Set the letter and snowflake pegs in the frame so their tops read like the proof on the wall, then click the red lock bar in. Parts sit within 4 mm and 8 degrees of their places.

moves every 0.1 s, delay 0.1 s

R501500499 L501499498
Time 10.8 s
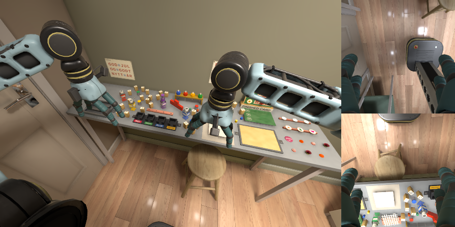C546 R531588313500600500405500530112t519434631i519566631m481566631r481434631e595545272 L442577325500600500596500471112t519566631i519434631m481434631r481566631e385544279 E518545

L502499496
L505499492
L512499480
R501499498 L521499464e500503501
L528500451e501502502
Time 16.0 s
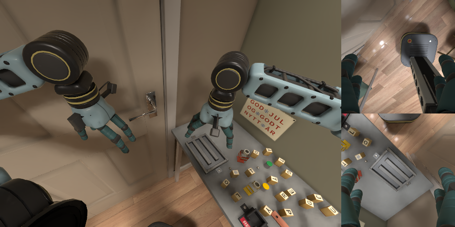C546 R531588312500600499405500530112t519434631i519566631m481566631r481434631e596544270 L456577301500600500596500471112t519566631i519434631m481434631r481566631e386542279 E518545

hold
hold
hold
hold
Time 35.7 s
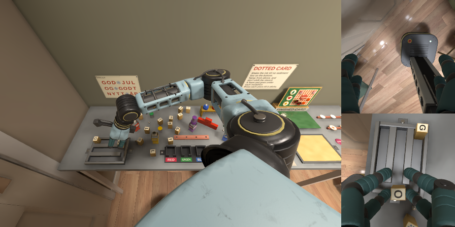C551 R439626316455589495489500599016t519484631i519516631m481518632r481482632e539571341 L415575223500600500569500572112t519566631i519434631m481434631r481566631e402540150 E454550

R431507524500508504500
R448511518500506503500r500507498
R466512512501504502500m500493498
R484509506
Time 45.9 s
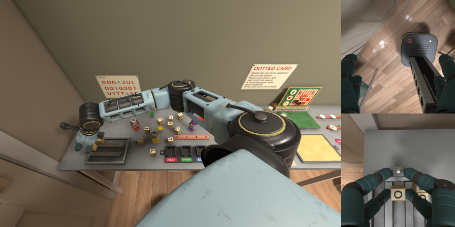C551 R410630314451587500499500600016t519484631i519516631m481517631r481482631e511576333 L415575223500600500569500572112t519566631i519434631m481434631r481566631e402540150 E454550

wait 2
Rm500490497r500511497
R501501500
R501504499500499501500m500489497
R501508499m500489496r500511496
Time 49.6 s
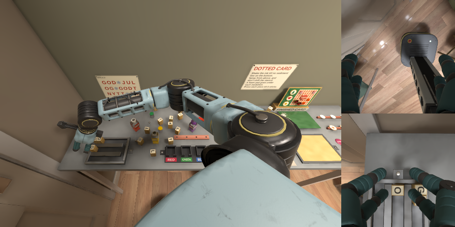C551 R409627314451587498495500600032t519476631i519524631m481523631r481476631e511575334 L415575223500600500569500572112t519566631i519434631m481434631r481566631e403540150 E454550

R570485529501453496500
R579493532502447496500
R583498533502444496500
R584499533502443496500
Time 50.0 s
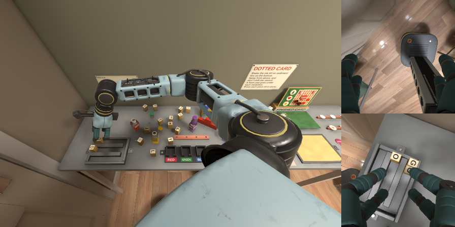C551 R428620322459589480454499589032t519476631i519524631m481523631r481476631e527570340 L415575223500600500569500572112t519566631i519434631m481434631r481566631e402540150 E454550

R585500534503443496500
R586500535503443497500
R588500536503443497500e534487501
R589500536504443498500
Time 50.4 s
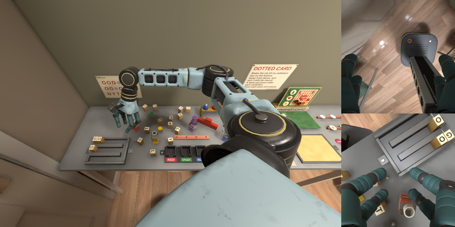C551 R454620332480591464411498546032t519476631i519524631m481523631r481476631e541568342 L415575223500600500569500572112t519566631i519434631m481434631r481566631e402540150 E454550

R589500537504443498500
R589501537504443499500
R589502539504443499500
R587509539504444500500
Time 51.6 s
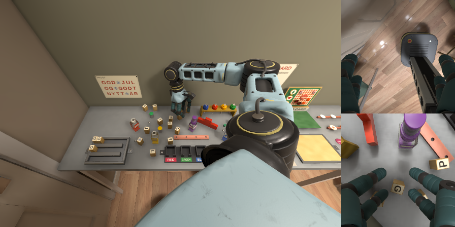C551 R516630361524595480437499422032t519476631i519524631m481523631r481476631e569561336 L414575223500600500569500572112t519566631i519434631m481434631r481566631e402540150 E454550

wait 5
R500500498
hold
hold
R500499499
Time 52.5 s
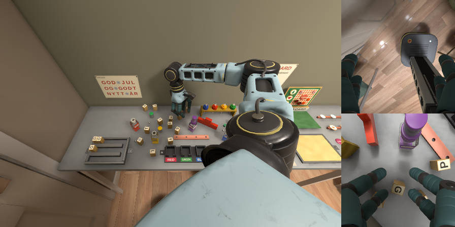C551 R516631361524595481438500422032t519476631i519524631m481523631r481476631e569561336 L415575223500600500569500572112t519566631i519434631m481434631r481566631e402540150 E454550

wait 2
R500502500
R501506500
R501513500500499500500
R501518499
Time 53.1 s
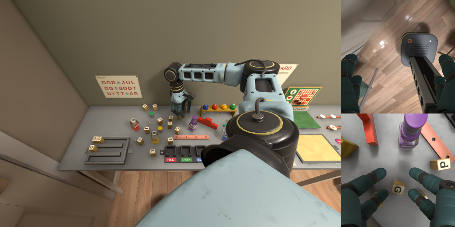C551 R516631361524595481438500422032t519476631i519524631m481523631r481476631e569561336 L415575223500600500569500572112t519566631i519434631m481434631r481566631e402540150 E454550

R500518499
R500513499
R500507499
R500503499
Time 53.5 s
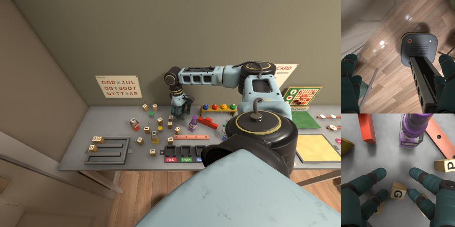C551 R516637361524595481438500421032t519476631i519524631m481523631r481476631e567562336 L415575223500600500569500572112t519566631i519434631m481434631r481566631e402540150 E454550

hold
hold
hold
Rt500505500i500495500m500495500r500505500
hold
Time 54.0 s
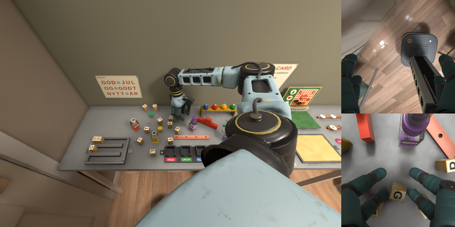C551 R516638361524595481438500421032t519476631i519524631m481523631r481476631e567563336 L415575223500600500569500572112t519566631i519434631m481434631r481566631e402540150 E454550

Rt500505500i500495500m500495500r500505500
Rt500502499i500497499m500497499r500504499
Rt500504498i500493497m500492497r500508497
Rt500505498i500491497m500490496r500510496
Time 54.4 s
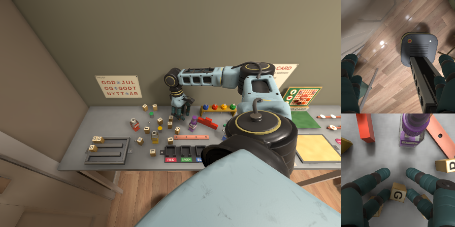C551 R516638361524595481438500421021t519481631i519518631m481519631r481481631e567563336 L415575223500600500569500572112t519566631i519434631m481434631r481566631e402540150 E454550

R501497499t500505499m500490497r500510497
R501492499
R499481498500501500500
R496467497500503500500
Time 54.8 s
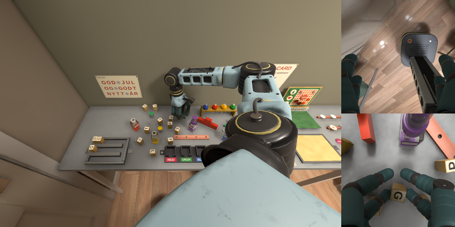C551 R516636361524595481438500421008t519487629i519510628m481518631r481482631e568562336 L415575223500600500569500572112t519566631i519434631m481434631r481566631e402540150 E454550

R485461491500510500500t500496502i500507503m500499501r500501501e497490503
R468464482499521499500m500498501
R449474472499532499500r500502500
R434486464498541499500m500497499
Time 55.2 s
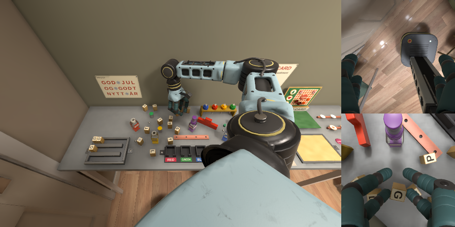C551 R510626358521595478428500430016t519484631i519515630m481519632r481481632e567560337 L414575223500600500569500572112t519566631i519434631m481434631r481566631e402540150 E454550

R424494461498547500500m500496499r500504499
R420498459498550500500
R419499459498552501500m500496499r500504499
R419499458498552501500r500505499e461511506
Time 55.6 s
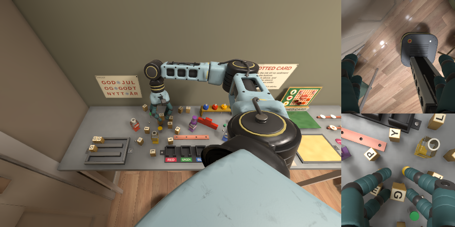C551 R487623346509595469404500473018t519483631i519517631m481519632r481481632e557563340 L415575223500600500569500572112t519566631i519434631m481434631r481566631e402540150 E454550

R418499459498552502500m500495498
R418499460498552502500r500505498
R418499461498552502500r500505498
R419499462499552502500m500495498r500506498
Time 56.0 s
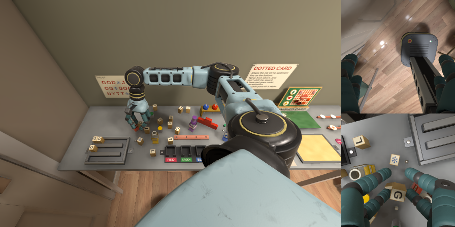C551 R461623333491594468404500528018t519483631i519517631m481519632r481481632e544567342 L415575223500600500569500572112t519566631i519434631m481434631r481566631e402540150 E454550

R419500462499552503500m500494498
R420500463499552503500r500506498e446507491
R422505464500551504500e443508486
R426513466500548503500m500493498r500507498e441508481
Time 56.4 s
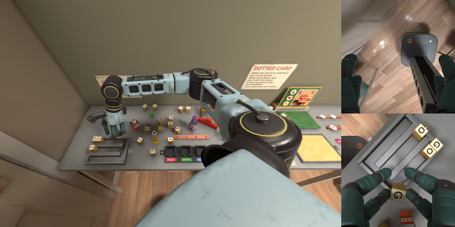C551 R435623322474594477434500575018t519483631i519517631m481519631r481482631e528570340 L415575223500600500569500572112t519566631i519434631m481434631r481566631e402540150 E454550

R438520472500540503500
R456521480500529503500
R475517488501518503500m500492498r500507498
R489510494501509502500
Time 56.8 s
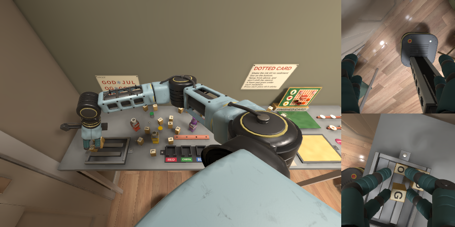C551 R416629314466593490470499595018t519483631i519517631m481519631r481482631e512573335 L415575223500600500569500572112t519566631i519434631m481434631r481566631e403540150 E454550

Rr500508498
hold
Rm500492497
Rm500491497
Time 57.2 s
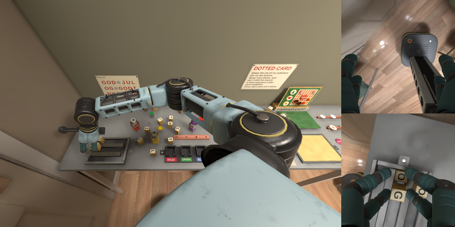C551 R414630313464593493475498597018t519483631i519517631m481518631r481482631e509574333 L415575223500600500569500572112t519566631i519434631m481434631r481566631e402540150 E454550

Rr500508497
Rr500509497
R502499501m500491497
hold
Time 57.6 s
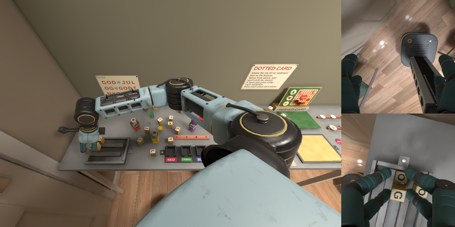C551 R414631313464593493475498597018t519483631i519517631m481518631r481482631e509574333 L415575223500600500569500572112t519566631i519434631m481434631r481566631e402540150 E454550

Rr500509497
Rm500490497
Rr500510497
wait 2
R501500500500501500500
R501501500500502500500m500489497
R501505500r500511496
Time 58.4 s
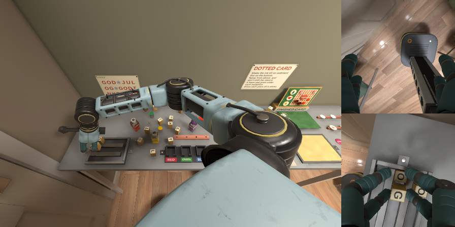C551 R414630313464593493475498597018t519483631i519517631m481518631r481482631e509574333 L415575223500600500569500572112t519566631i519434631m481434631r481566631e402540150 E454550

R501509500500502500500m500489496
R501512500
R500513499
R499511500
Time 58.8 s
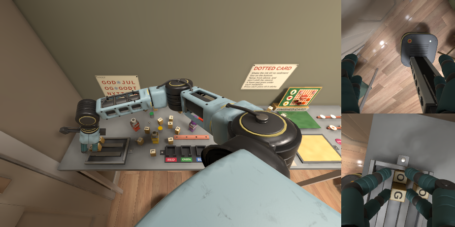C551 R414633313464593493477498597018t519483631i519517631m481518631r481482631e509575332 L415575223500600500569500572112t519566631i519434631m481434631r481566631e402540150 E454550

R497508500m500488496r500511496
R496504500
hold
R498500499r500512496
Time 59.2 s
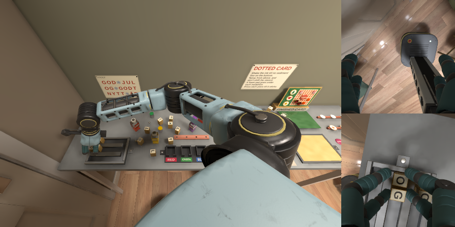C551 R413636313464593494478498597018t519483631i519517631m481518631r481482631e508577331 L415575223500600500569500572112t519566631i519434631m481434631r481566631e402540150 E454550

R500499500
hold
hold
Rt500494500i500506500m500493496r500506497
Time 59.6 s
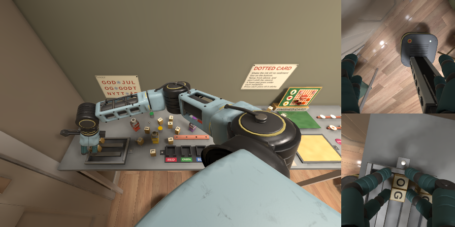C551 R412636313464593494478498597018t519483631i519517631m481518631r481482631e507577331 L415575223500600500569500572112t519566631i519434631m481434631r481566631e402540150 E454550

Rt500492500i500507500m500496497r500503497
Rm500497497r500502497
Rt500497500m500498498r500502498
Ri500502500m500499498r500501498
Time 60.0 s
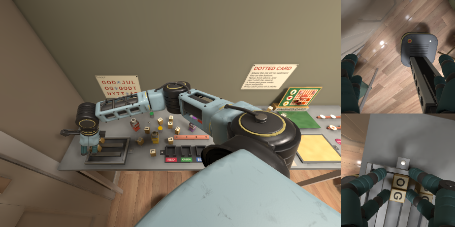C551 R412636313464593494478498597031t519476631i519523631m481518630r481481630e507577331 L415575223500600500569500572112t519566631i519434631m481434631r481566631e402540150 E454550

Rm500500499r500500499
Rm500501500r500499500
Rm500502501r500499501
Rm500503501r500498501
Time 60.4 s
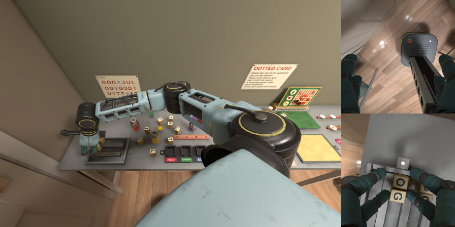C551 R412636313464593494478498597033t519475631i519524631m481520629r481480629e507577331 L415575223500600500569500572112t519566631i519434631m481434631r481566631e402540150 E454550

R501499499m500504501r500497501
Rm500504501r500497501
R501498499m500503501r500497501
R501497500
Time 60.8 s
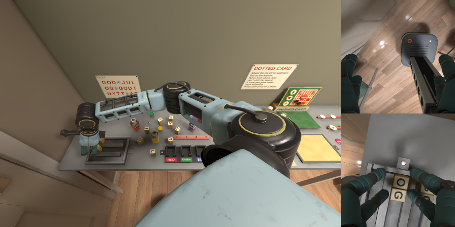C551 R412636313464593494478498597033t519475631i519525631m481523630r481477630e507577331 L415575223500600500569500572112t519566631i519434631m481434631r481566631e402540150 E454550

R501494500
R503490501
R511485503499504501500
R524483506499509502500
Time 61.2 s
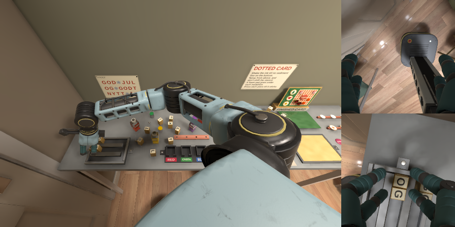C551 R412634313464593494478498597033t519475631i519525631m481524631r481476631e507576331 L415575223500600500569500572112t519566631i519434631m481434631r481566631e402540150 E454550

R545486511499517502500e544494521
R565492516499524503500
R580497519499530503500
R587499520499533504500
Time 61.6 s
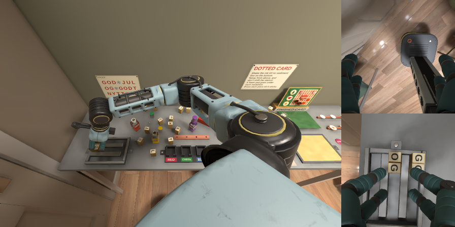C551 R426630317461592500496498600033t519475631i519525631m481524631r481476631e518575337 L415575223500600500569500572112t519566631i519434631m481434631r481566631e403540150 E454550

R588500520499533504500
R583500518500531503500
R565500514500524502500
R544500509500516501500
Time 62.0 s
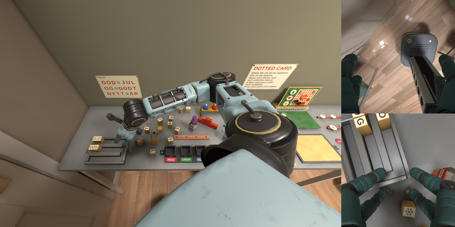C551 R452630323458590513531500595033t519475631i519525631m481524631r481476631e544574340 L415575223500600500569500572112t519566631i519434631m481434631r481566631e402540150 E454550

R524500505500509500500
hold
hold
hold
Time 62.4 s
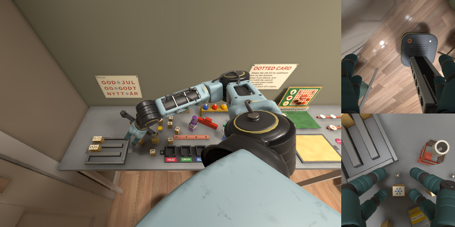C551 R460630326459590518541500591033t519475631i519525631m481524631r481476631e555571339 L414575223500600500569500572112t519566631i519434631m481434631r481566631e402540150 E454550

hold
R501502499
R500506499e497499501
R500513500
R500518500
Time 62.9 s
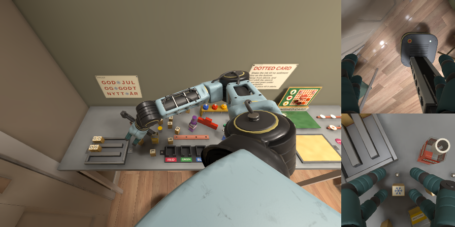C551 R460631325460590518541500591033t519475631i519525631m481524631r481476631e555572339 L415575223500600500569500572112t519566631i519434631m481434631r481566631e402540150 E454550

R501518500
R501514499
R501508499
hold
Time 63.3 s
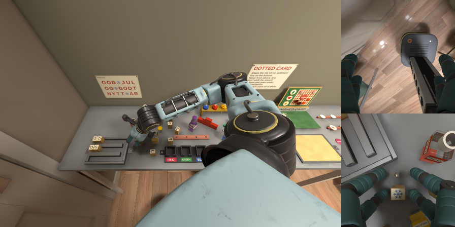C551 R460636326460590518541500591033t519475631i519525631m481524631r481476631e554573339 L415575223500600500569500572112t519566631i519434631m481434631r481566631e402540150 E454550

hold
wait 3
Rt500505500i500495500m500496500r500504500
hold
Rt500505500i500495500m500496500r500504500
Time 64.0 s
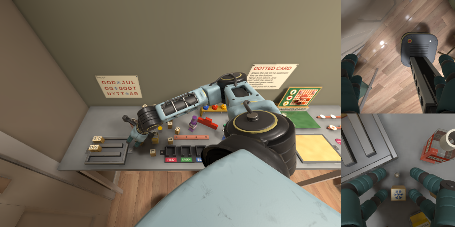C551 R460637326460590518541500591031t519476631i519524631m481524631r481476631e554573339 L415575223500600500569500572112t519566631i519434631m481434631r481566631e402540150 E454550

Rt500505500i500495500m500496500r500504500
Ri500496500m500496500r500504500
Rt500502499i500497499m500498499r500502499
Rt500504498i500493498m500493498r500507498
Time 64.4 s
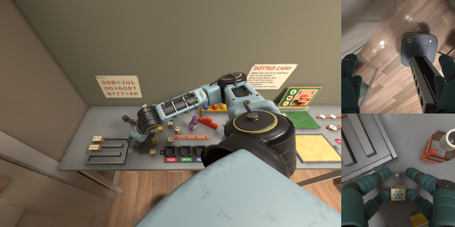C551 R460637326460590518541500591019t519483631i519518631m481519631r481481631e554573339 L415575223500600500569500572112t519566631i519434631m481434631r481566631e402540150 E454550

Rt500505498i500491497m500491497r500509497
hold
Rt500503499m500491497r500509497
R501499500
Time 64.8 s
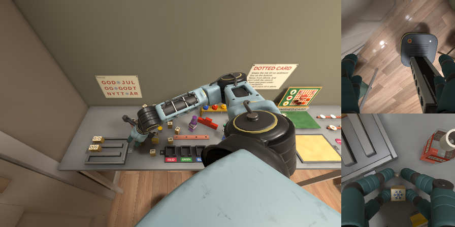C551 R460637326460590518541500591006t519488629i519510629m481518630r481482630e554573339 L415575223500600500569500572112t519566631i519434631m481434631r481566631e402540150 E454550

R501494500t500496502i500507503m500498501r500502501
R500488500t500495502
R496476498500499500500m500497501r500503501
R489467496500496500500m500496500
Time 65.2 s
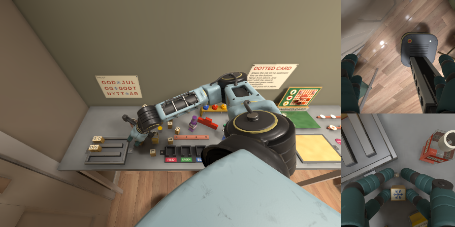C551 R460636326460590518541500591011t519486630i519513630m481519632r481481632e554573339 L415575223500600500569500572112t519566631i519434631m481434631r481566631e402540150 E454550

R471469491501491501500r500504499
R452478486501485502500i500501500m500495499r500505499
R434488482501480503500r500505498e442507503
R424495479501477504500m500495498e434508499
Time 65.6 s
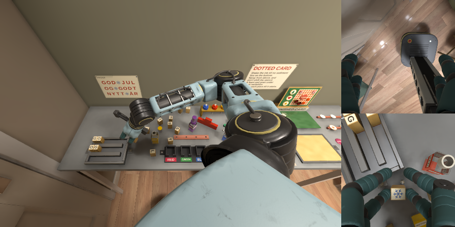C551 R453627324458589515534500594016t519484631i519516631m481518632r481482632e548572340 L414575223500600500569500572112t519566631i519434631m481434631r481566631e402540150 E454550

R423502478501476504500m500494498r500506498
R427507479501477504500
R444511483500482504500m500494498r500506498
R463512489500488503500m500493498r500507498
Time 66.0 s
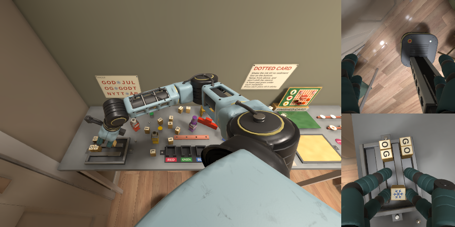C551 R429627317453588505509500600016t519484631i519516631m481518632r481482632e528575339 L415575223500600500569500572112t519566631i519434631m481434631r481566631e402540150 E454550

R482509494m500493497
Rr500507497
Rm500493497r500508497
Rm500492497
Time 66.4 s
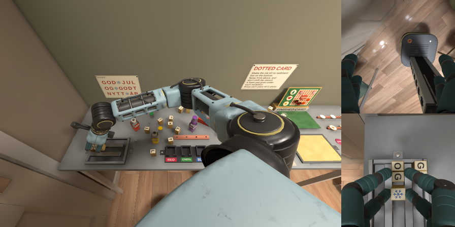C551 R420630314451587500499500600016t519484631i519516631m481518632r481482632e520577336 L415575223500600500569500572112t519566631i519434631m481434631r481566631e402540150 E454550

Rr500508497
R501500500
Rm500491497r500509497
R501501500
R501503499
R501507499m500490497
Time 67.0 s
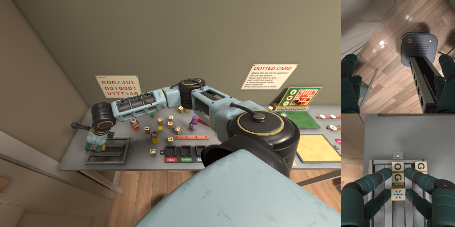C551 R419630314451587500499500600016t519484631i519516631m481518631r481482631e520577336 L415575223500600500569500572112t519566631i519434631m481434631r481566631e402540150 E454550

R501510499r500510497
R500512499
R499511500
R497509500m500489496
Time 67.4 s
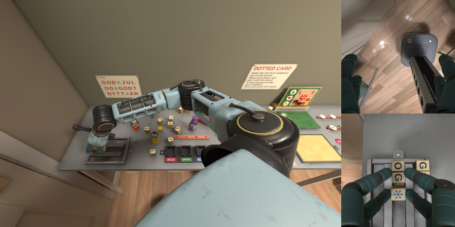C551 R419633314451587500499500600016t519484631i519516631m481518631r481482631e520578336 L415575223500600500569500572112t519566631i519434631m481434631r481566631e402540150 E454550

R496506500r500511497
R496503500
Rm500488496r500511496
Rr500512496
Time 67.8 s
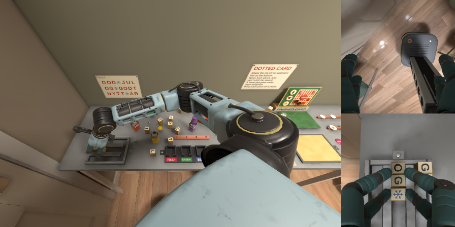C551 R418635314451587500499500600016t519484631i519516631m481518631r481482632e519579335 L415575223500600500569500572112t519566631i519434631m481434631r481566631e402540150 E454550

hold
hold
Rt500492500i500508500m500496497r500503497
R501499499m500497497r500502497
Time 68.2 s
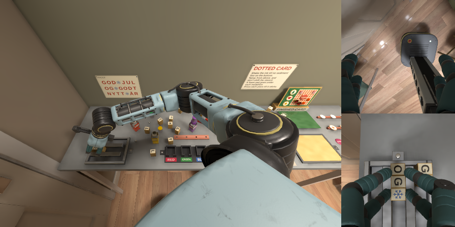C551 R417636314451587500499500600017t519484631i519516631m481518631r481483631e518580335 L415575223500600500569500572112t519566631i519434631m481434631r481566631e402540150 E454550

Rm500498497r500501497
Rm500499498r500501498
Rm500500499r500500499
Rm500501500r500499500
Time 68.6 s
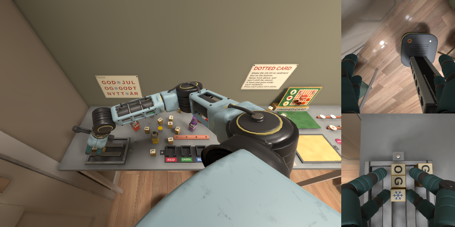C551 R417635314451587500499500600032t519476631i519524631m481519629r481481629e518580334 L415575223500600500569500572112t519566631i519434631m481434631r481566631e402540150 E454550

R501499500m500502500r500499500
Rm500503501r500498501
Rm500503501r500497501
R501499500m500503502r500496502
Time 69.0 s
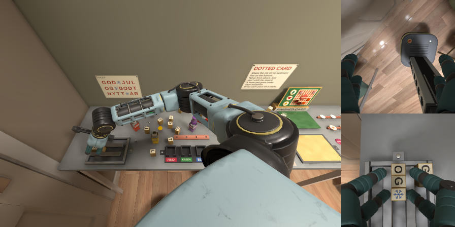C551 R417635314451587500499500600032t519476631i519524631m481521630r481480630e518580335 L415575223500600500569500572112t519566631i519434631m481434631r481566631e402540150 E454550

Rm500503501r500497501
R501498500m500502501
R502496500
R505491500500499500500
R517481502500497500500e514488509
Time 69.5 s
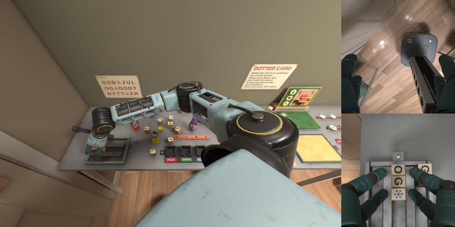C551 R418635314451587500499500600032t519476631i519524631m481524631r481476631e518579335 L415575223500600500569500572112t519566631i519434631m481434631r481566631e402540150 E454550

R535465505500494500500
R556458507500491499500
R573461510500489499500
R584473510500487499500
